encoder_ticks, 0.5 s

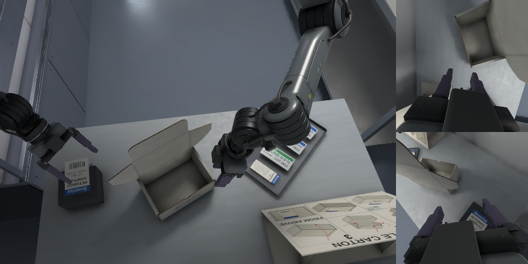R joints 11 34 -29 90 -54 -19 24, 460 -143 1063, 27 58 -77, 91 -41 0, 94. L joints 14 36 -24 94 -73 -43 18, 446 240 1071, 19 -21 -96, -97 -17 -15, 44. Torso joints 753. Base. Camera 691 207 1792, -45 -5 -89, -12 99 0
2177,2440,1713,3070,1438,1828,2315,94,2207,2459,1771,3118,1217,1559,2258,44,753,0,0,2048

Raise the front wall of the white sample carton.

2177,2440,1713,3069,1438,1829,2315,94,2353,2229,1687,2794,1239,1358,2484,44,754,0,0,2048
